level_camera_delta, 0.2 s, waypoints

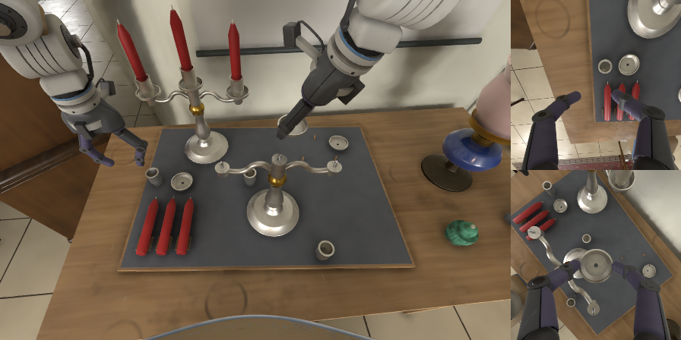R 68 289 314, -29 93 24, 62 -1 78, 47, tips 0 -32 146, 0 32 146. L -274 390 307, 0 100 0, 100 0 1, 46, tips 0 32 146, 0 -31 146. Base. Head -1 54. Camera 529, 0 81 59, 100 0 0

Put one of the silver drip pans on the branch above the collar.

R507485465499492500485t500510498i500485497 L500500500500500500501t500500500i500500500
